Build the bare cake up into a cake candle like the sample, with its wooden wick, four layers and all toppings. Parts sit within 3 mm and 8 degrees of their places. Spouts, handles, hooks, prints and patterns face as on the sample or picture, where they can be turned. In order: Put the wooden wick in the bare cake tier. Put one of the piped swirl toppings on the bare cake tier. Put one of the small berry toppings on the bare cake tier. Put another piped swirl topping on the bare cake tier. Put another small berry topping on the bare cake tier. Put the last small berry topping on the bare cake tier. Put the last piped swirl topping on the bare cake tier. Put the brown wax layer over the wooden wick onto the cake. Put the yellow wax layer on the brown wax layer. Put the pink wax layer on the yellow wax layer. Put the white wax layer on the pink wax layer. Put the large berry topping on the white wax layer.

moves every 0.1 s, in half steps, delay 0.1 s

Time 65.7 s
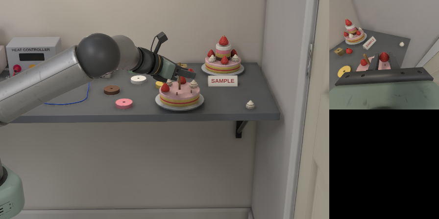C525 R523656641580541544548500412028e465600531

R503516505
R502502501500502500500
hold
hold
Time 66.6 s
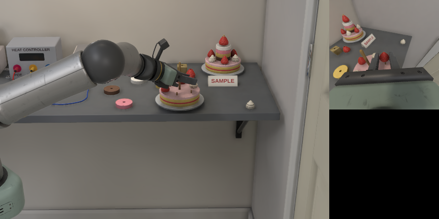C525 R523659641580541543548500412028e467602533

R500528500
R500526500502498501500
R500522500
R500512500500500500500
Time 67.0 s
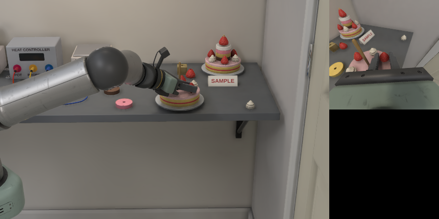C525 R524666641580541544548501412028e469607533

hold
hold
R500504500500500500510
R500504500500500500506
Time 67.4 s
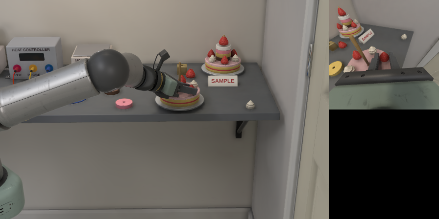C525 R524667641580540544548500412028e469607533

hold
hold
R500490500
R497470497
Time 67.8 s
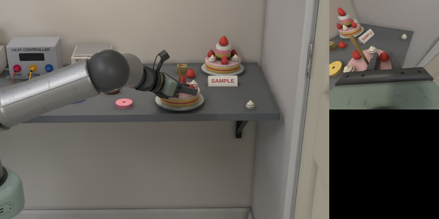C525 R524667641580540544548500412034e469607533

R510452495498500506500
R535446493492500512500
R562464490490500518500
R580498488489500522500e497492513
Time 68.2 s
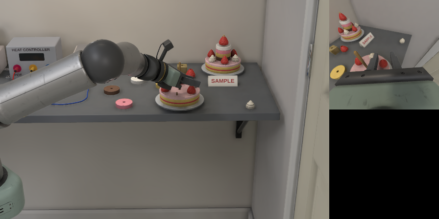C525 R529657640578547542548500412034e465598533

R591524487487500523500e509518524
R593530488487500523500e515532532
R591530487487502523500e519546538
R593530486486502522500e521564545
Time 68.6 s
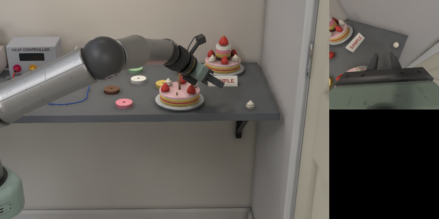C525 R549661637568563537548500412034e468605540

R583528488488500519500
R567524490491500516500
R546516493492500512500
R522508496
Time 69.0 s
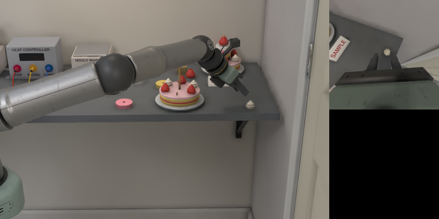C525 R565667635558575531547500412034e471618551

R508500497499500502500
hold
hold
R499500502
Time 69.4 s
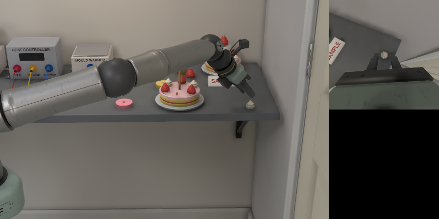C525 R567668634556577531548500412034e471619552

hold
hold
hold
R509522505
R518542510
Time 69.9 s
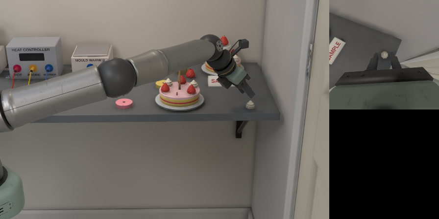C525 R567668635556577531548500412034e471621553

R519550512
R513544506
R507530504
hold
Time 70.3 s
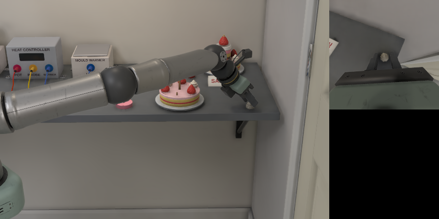C525 R571678637556577531548500412034e471628558

R500502500
R500500500500502500497
hold
R500498500498500499497
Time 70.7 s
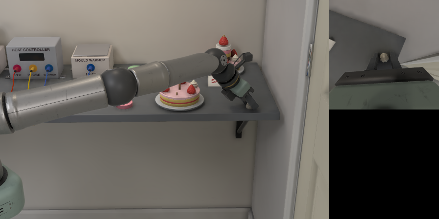C525 R571679637556577530547500412031e471628559

R500500500
R500500500500500500497
hold
R498496499
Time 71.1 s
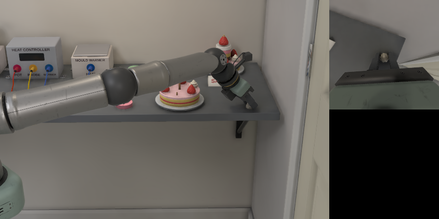C525 R571679637557577530547500412026e471628559

R490476496500502500500
R481450491500504500500
R464432484500512500500
R443430480500520500500
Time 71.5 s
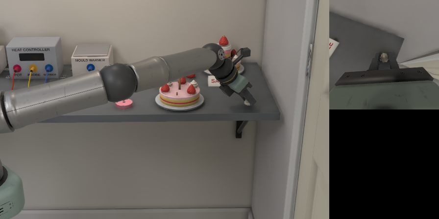C525 R568671635558577528544500410026e470618553

R427436483500526500500
R418450487502532501500
R413462493502534501500
R412468494499536502500
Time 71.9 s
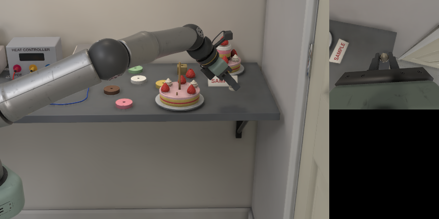C525 R551658632563576516524500403026e464599548

R411470499499536502500
R411470499500536500500e470454519
R412472497500536500500
R412474500499536502500
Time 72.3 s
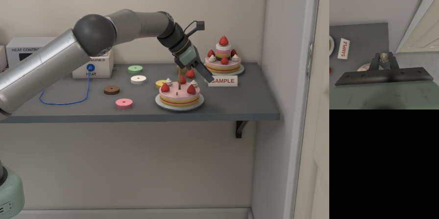C525 R532652631565576499498500400026e457588551

R414478501500536503500
R421490505500536503500
R441520512499536502500
R460550521500534500500
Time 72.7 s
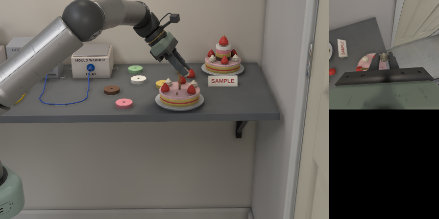C525 R514648631562576482471500404026e452585560

R486564522500524500500
R504558520499514502500
R508538512
R503516505
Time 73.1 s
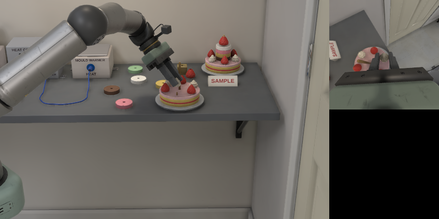C525 R512661636558577471456499410026e454593569

hold
hold
hold
hold
hold
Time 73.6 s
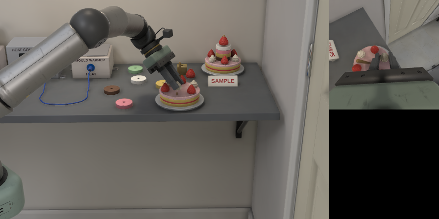C525 R512662636558577471456500410026e454593569

R500512497e507508495
R498526496501500498500e510512495
R500530497
R500524500
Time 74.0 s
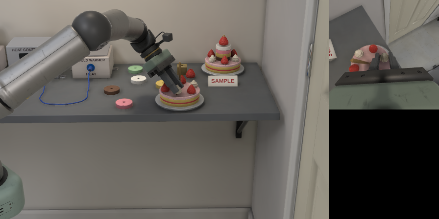C525 R512666635558576472456500410026e456595568

R500514500
R500506500499500502497
R500502500500500500496
R500502500500500500509
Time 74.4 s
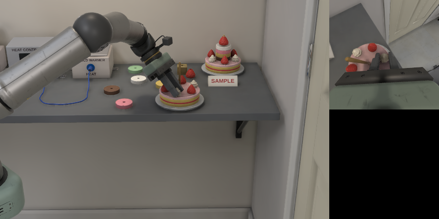C525 R512668635558576472456500410024e456596569

hold
hold
R500502500500500500510
R500502500500500500507
hold
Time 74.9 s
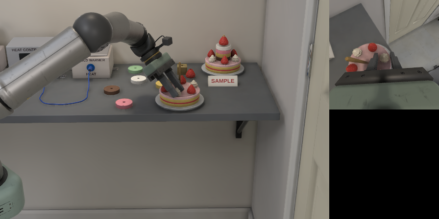C525 R512668635558576472456500410032e456595569

hold
R497490500
R495466503
R484448510500490500500
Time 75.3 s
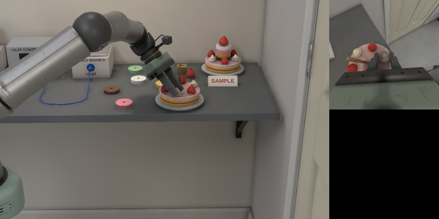C525 R511664636558576472456500410032e455594569

R469448518500476500500
R457462521502468501500
R452482527500464503500e491472474
R450498530499464502500e494482479
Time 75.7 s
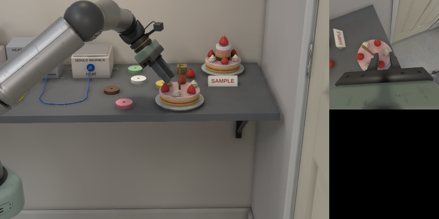C525 R503656640562577486477500403032e452586564

R447508530500464500500e495484482
R444510531502462501532
R444512531500462503500
R445512532499464502500
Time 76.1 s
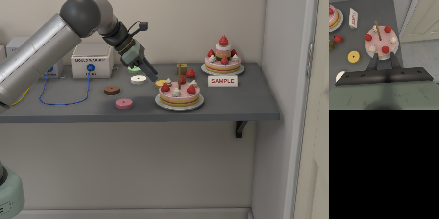C525 R491658647563577504506500400064e451583560

R444512533499464502500
R445512532502464501500e502498489
R445512529502464501500e505502488
R445512529499462502500e504502493
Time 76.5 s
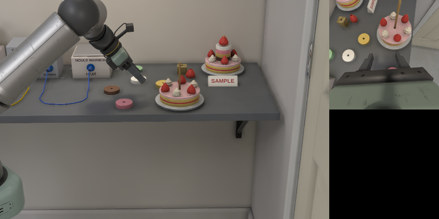C525 R478661654560578521533500406064e450582558

R445512532499462502500e504502495
R445512532500464503500e504506498
R445512532499464502500e506508500
R445510532500462500500
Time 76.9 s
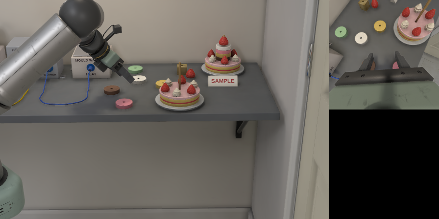C525 R466663661551578536558499419064e451583558

R444512531500462500500
R449512527499466502500
R456508525500472503500
R470506516502480501500
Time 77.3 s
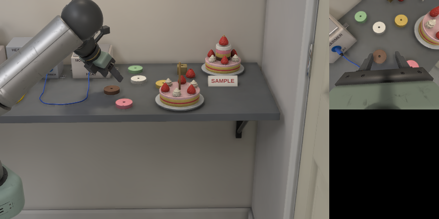C525 R455666667539579547577500436064e452584559

R485504508500490500500
hold
hold
hold
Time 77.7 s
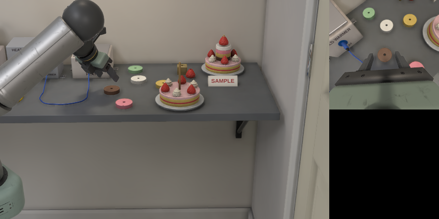C525 R453666669537579549580500440064e453585559

hold
R506520508e512520511
R512542516
R514550518
R509544511
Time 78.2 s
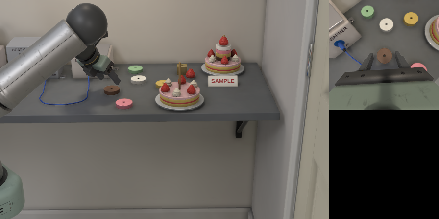C525 R455672671537579549580500440064e455590563

R506528505
R502512501
hold
hold
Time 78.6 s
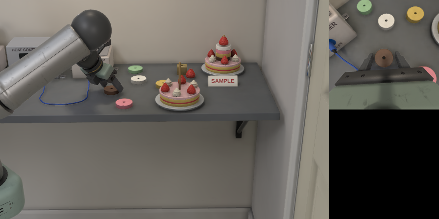C525 R456677672537579549580500440064e456593564

R500500500500500500497
hold
R500500500500500500497
hold
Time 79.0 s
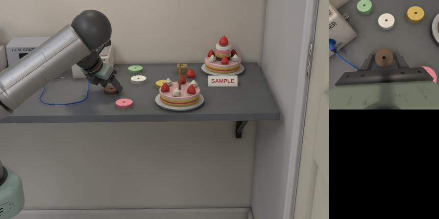C525 R456677672537579549580500440058e456593564

R500500500500500500497
hold
R500500500500500500497
hold
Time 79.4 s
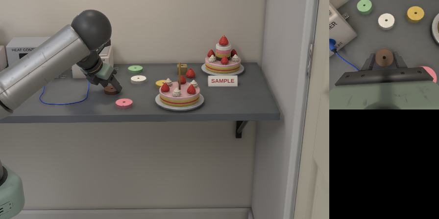C525 R456677672537579549580500440054e456593564

R501496498
R505478494500502500500
R513458488500506500500
R540448476500514500500e494474468
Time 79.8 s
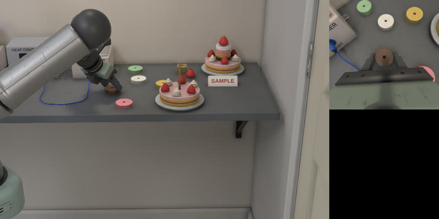C525 R457674671538579549579500439054e455589562

R566448465500522500500e497476460
R575450460500524500500
R574450461500524500500
R576450463500526500500
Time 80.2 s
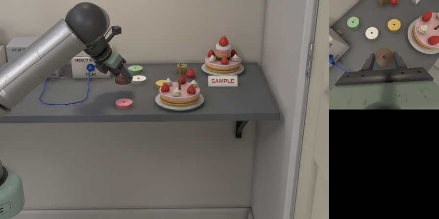C525 R470663663545579542568500427054e454584554

R577448461500526500500e494484471
R575448460500524500500e495488472
R575450460500524500500e493488478
R574450461500526500500e493488483
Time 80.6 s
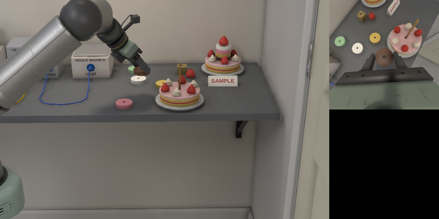C525 R487651654552579533553500415054e452580548

R574452461500524500500e495492488
R564456466500520500500e497494492
R549466474500516497500e498496496
R529480485500510497500
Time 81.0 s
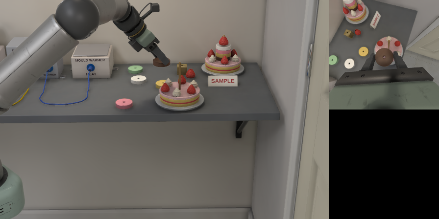C525 R501642647556579524540500408054e452579546

R512492495
R503498500500502500500
R500500500
hold
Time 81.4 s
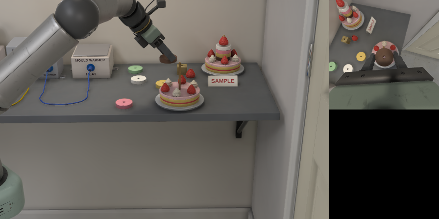C525 R505640645558579522535500406054e451579546

hold
hold
R522500509
R544502517
R544508517
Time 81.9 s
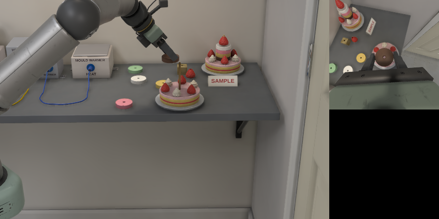C525 R510640647558579521535500406054e453582548

R531512514
R517520507
R506528502
R500536500
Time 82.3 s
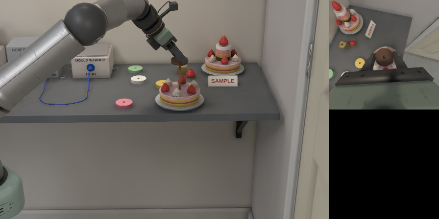C525 R514644649558579521535500406054e455585551

R498550499
R498556499
R498554499e514522502
R498554499
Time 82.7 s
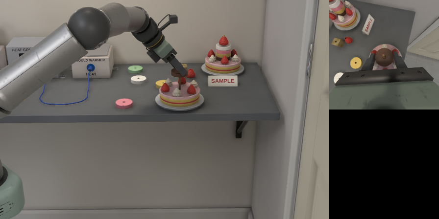C525 R514656649558579521535500406054e458589551

R500554500
R499544502
R500532500
R500516500
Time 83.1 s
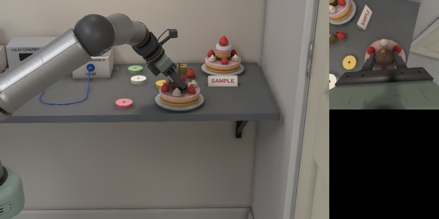C525 R514666649558579522535500406054e460593552

hold
hold
R500502497500500500506
hold
R500502500
